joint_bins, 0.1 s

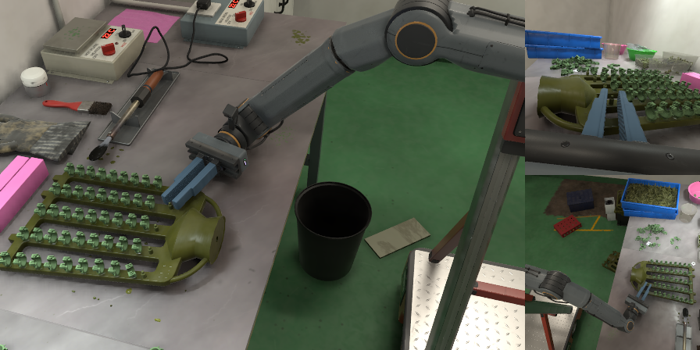R joints 96 78 60 96 78 46, 232 -816 51, 94 -33 -9, -33 -94 -6, 17. Torso joints 582. Camera 845 -473 770, -70 -19 -69, -26 97 0

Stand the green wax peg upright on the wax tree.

129 128 129 128 128 128 34 128
